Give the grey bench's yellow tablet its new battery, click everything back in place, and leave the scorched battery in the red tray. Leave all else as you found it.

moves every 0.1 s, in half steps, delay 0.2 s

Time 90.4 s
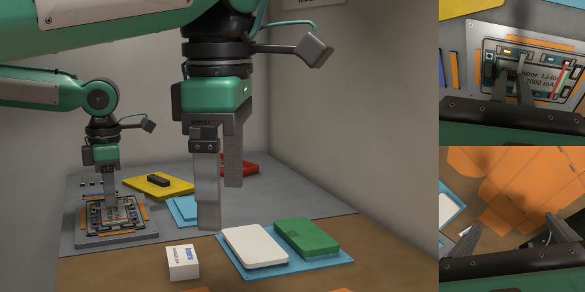C514 R500542362500600501480501402110e436495294 L442583470500600499528499404016e353508457

hold
L498512506
L496500509
L488486523
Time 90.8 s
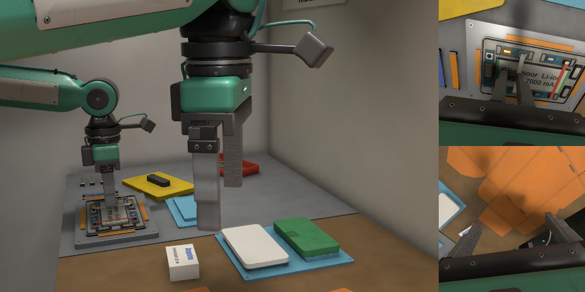C514 R500542361500600501480501402110e436495294 L442583470500600499528499404016e353508457

L478474541
L468478558
L457490573
L455498583
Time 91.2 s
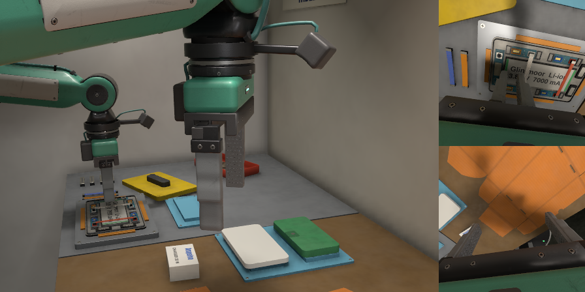C514 R500542362500600501480501402110e436495294 L440580475500600500528500404016e350507459

L455500583500498500500
L461508571
L469514554
L483518530
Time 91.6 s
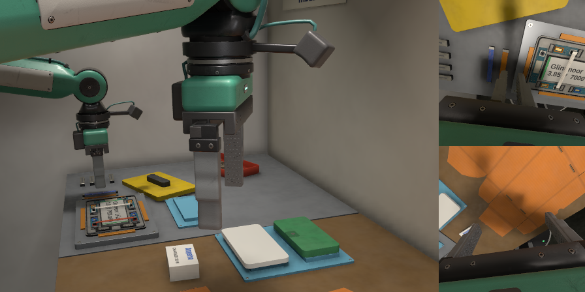C514 R500542362500600501480501402110e436495294 L431579492500600500528500404016e345501467

L494520508
L498514499
hold
hold
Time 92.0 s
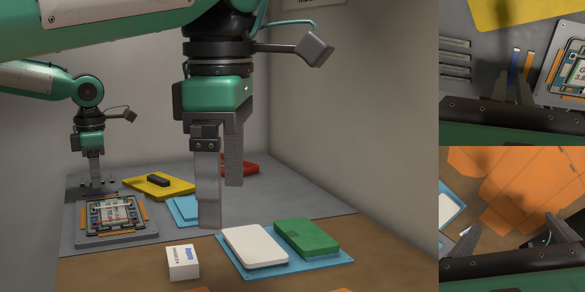C514 R500542362500600501480501402110e436495294 L427583499500600500529500404016e344499470

hold
L498504499e503506492
L498512499
L498514499
L498512499
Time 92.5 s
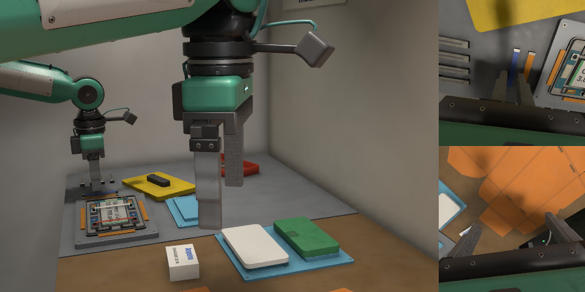C514 R500542362500600501480501402110e436495294 L427585499500600500529500404016e345500470

hold
L498502499500502500500
L498500499500502500491
hold
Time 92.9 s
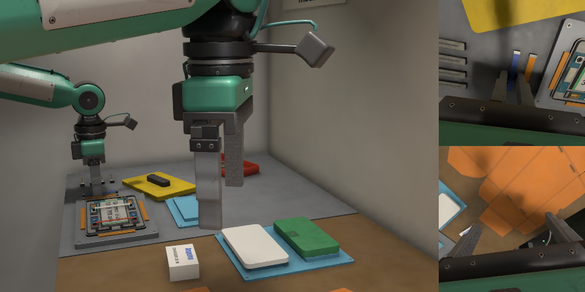C514 R500542362500600501480501402110e436495294 L427587499500600500529500404016e345501469

hold
hold
L498496499
L498486499
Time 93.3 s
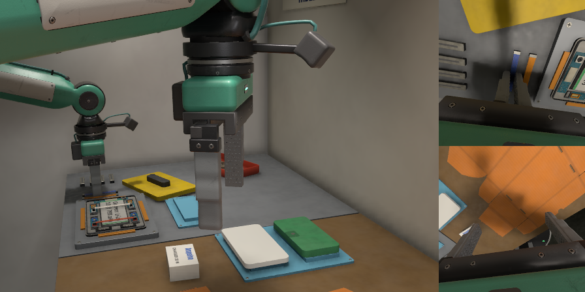C514 R500542362500600501480501402110e436495294 L428588499500600500528500404008e346501469

L498474496
L503456485
L511448468
L522464442
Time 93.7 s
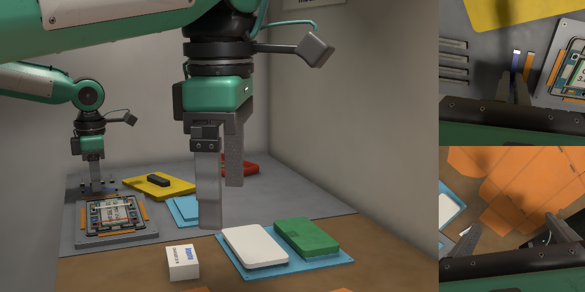C514 R500542362500600501480501402110e436495294 L428584499500600500528500404008e345500470

L533486417
L539496405
L540498403
L540498403
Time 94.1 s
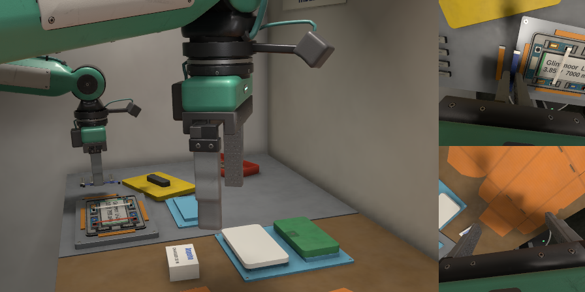C514 R500542362500600501480501402110e436495294 L433578485500600500528500404008e345502465

L539498405
L534498411
L530500425
L520508452
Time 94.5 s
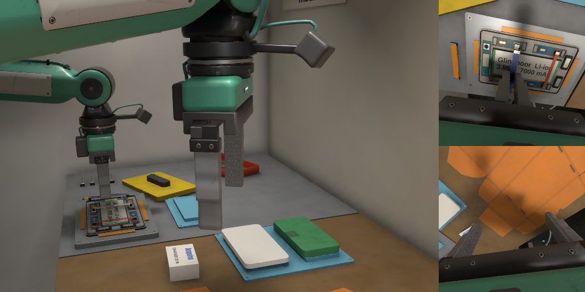C514 R500542362500600501480501402110e436495294 L442578465500600500528500404008e350507455

L507516480
L501512496
L497504498
L498500499
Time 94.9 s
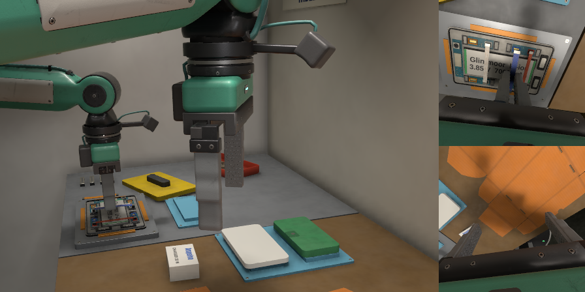C514 R500542362500600501480501402110e436495294 L445580456500600500528500404008e354510450

hold
hold
hold
hold
L497500500
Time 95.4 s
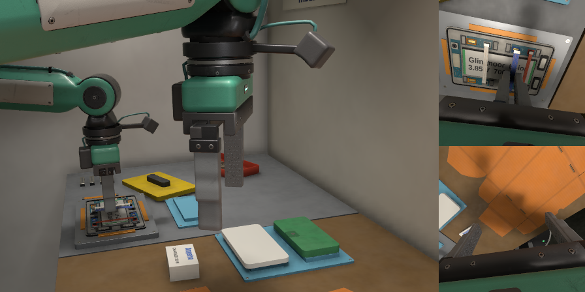C514 R500542362500600501480501402110e436495294 L445580456500600500528500404008e354510449

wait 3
L499506502
L499514502
L500516500
L498514499501500498508
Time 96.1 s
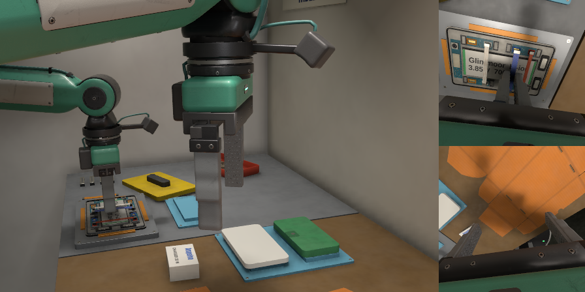C514 R500542362500600501480501402110e436495294 L445581456500600500528500404008e354510450

hold
hold
hold
hold
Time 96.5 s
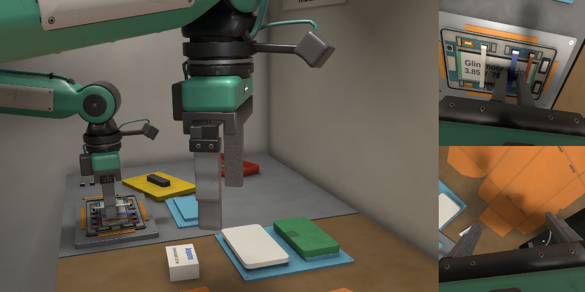C514 R500542362500600501480501402110e436495294 L446583456500600500528500404016e354510449

L496494505
L496490509
L498494516
L499504522
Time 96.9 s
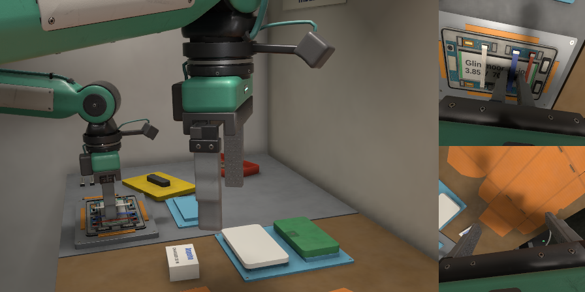C514 R500542362500600501480501402110e436495294 L445583456500600500528500404016e354510449

L498512516
L499514509
L498516506e506504492
hold
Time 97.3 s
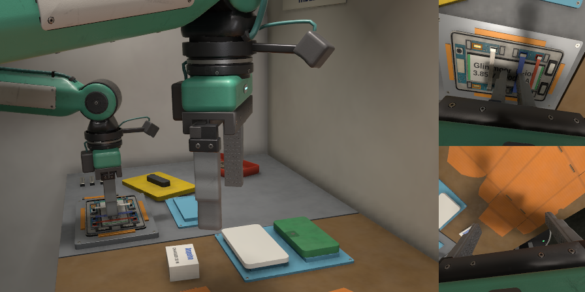C514 R500542362500600501480501402110e436495294 L445583459501600500527499404017e354510451

hold
L497504508
L496494512
L492482529
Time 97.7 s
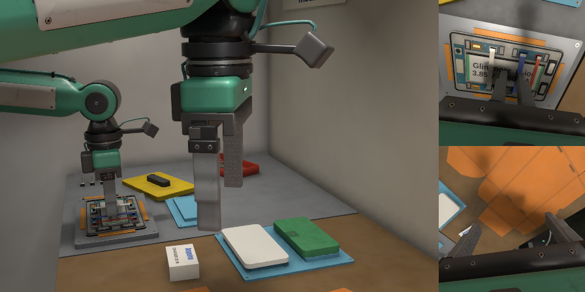C514 R500542362500600501480501402110e436495294 L445583459501600499527499404017e355510450

L487476542502498501504
L481486550
L482502549500500500500
L489516532
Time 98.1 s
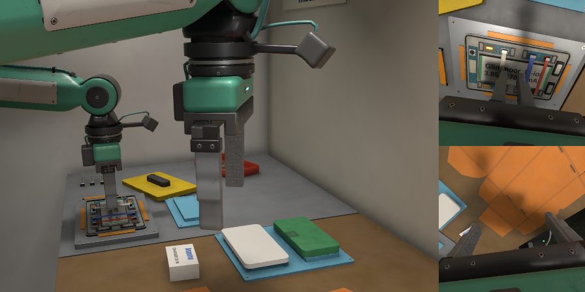C514 R500542362500600501480501402110e436495294 L444580465500600500528500404020e353509453

L496524512
L499522502
L498520499
hold
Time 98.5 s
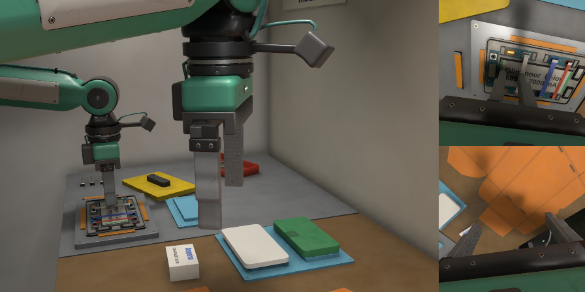C514 R500542362500600501480501402110e436495294 L442583472500600500528500404020e352508457

hold
hold
hold
L497508500
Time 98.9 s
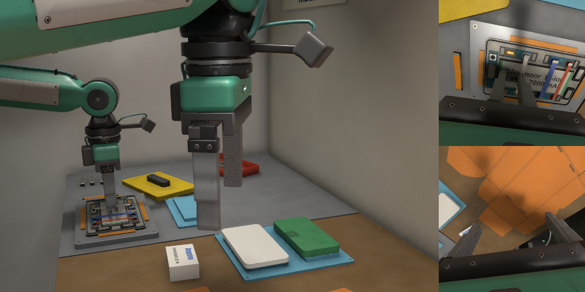C514 R500542362500600501480501402110e436495294 L442583472500600499528499404020e353508457

L495496504
L485482521
L471472543503500500497
L458478566
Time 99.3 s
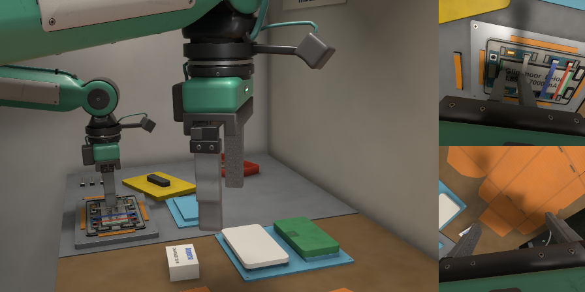C514 R500542362500600501480501402110e436495294 L442583472500600499528500404020e352508457

L449492577
L452506576
L461514563500498500500
L477520535
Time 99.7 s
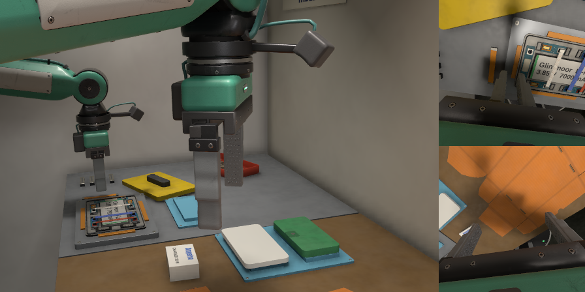C514 R500542362500600501480501402110e436495294 L433580487500600500528500404017e346503464

L489520512500500500500
L498514499
L500504497
hold
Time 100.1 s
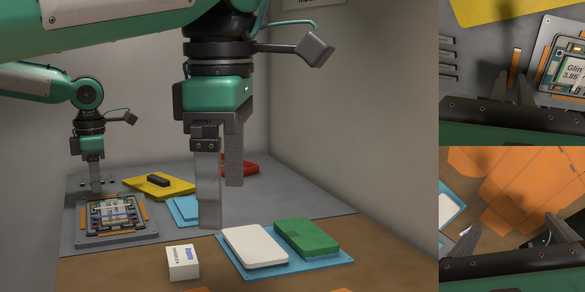C514 R500542362500600501480501402110e436495294 L429584494500600500529500404017e344501467

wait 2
L498506499
L498512499500502500500
L498514499
L500512500
